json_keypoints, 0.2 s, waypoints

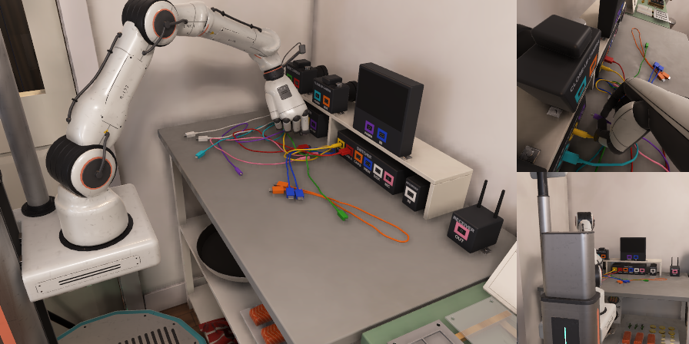R 726 195 893, 33 28 -90, -6 -95 -32, 0, tips 25 54 154, 26 78 156, 10 64 89, -14 61 79, -31 59 72. Base. Camera 55 -946 1504, 36 78 -51, 91 -42 -1
{"arm": {"points": [686.3, 161.3, 1000.9, 726.9, 204.8, 896.2, 725.6, 185.9, 889.8], "thumb": [25.4, 53.8, 154.4], "index": [26.1, 78.1, 156.2], "middle": [9.5, 63.8, 89.2], "ring": [-14.2, 60.9, 79.1], "little": [-31.5, 59.3, 72.0]}, "base": [0.0, 0.0, 0.000]}

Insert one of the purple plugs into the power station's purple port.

{"arm": {"points": [689.4, 160.1, 999.5, 731.0, 203.8, 895.2, 729.7, 184.6, 888.7], "thumb": [29.4, 78.8, 138.4], "index": [32.1, 54.1, 139.2], "middle": [9.5, 63.8, 88.2], "ring": [-14.3, 61.1, 78.7], "little": [-30.2, 58.7, 72.9]}, "base": [0.3, 0.0, 0.000]}
